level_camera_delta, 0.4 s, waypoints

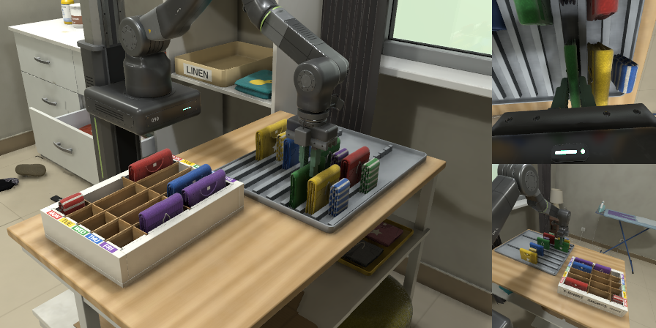R 152 548 1052, 0 100 0, 75 0 -66, 16. Base. Camera 638, 0 45 89, 100 -1 0

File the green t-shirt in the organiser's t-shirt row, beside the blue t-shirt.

R494420500500500500494 B500500500
